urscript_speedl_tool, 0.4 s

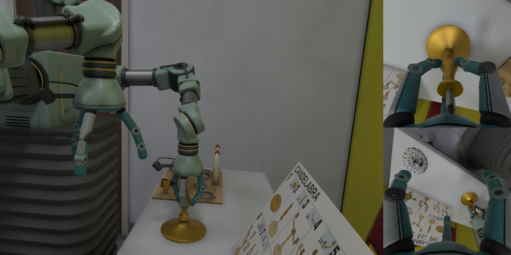R -169 156 535, 0 100 0, 10 0 99, 142, tips 0 -82 147, 71 41 147, -71 41 147. L -1 367 807, 0 100 0, -72 0 69, 26, tips 0 27 146, 16 -11 146, -15 -10 146. Base. Camera 464, 1 17 99, 100 -4 0

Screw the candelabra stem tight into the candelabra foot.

speedl(in_tool([0.000, 0.000, 0.000, 0.00, 0.00, 0.00]), a=5) # right
rq_move(0) # right
set_thumb([0.000, 0.000, 0.000]) # right
set_index([0.000, 0.000, 0.000]) # right
set_middle([0.000, 0.000, 0.000]) # right
speedl(in_tool([-0.003, 0.000, 0.000, -0.02, 0.00, -0.08]), a=5) # left
rq_move(224) # left
set_thumb([0.000, 0.053, 0.023]) # left
set_index([0.062, -0.044, 0.047]) # left
set_middle([-0.061, -0.042, 0.045]) # left
set_base([0.000, 0.000, 0.000])
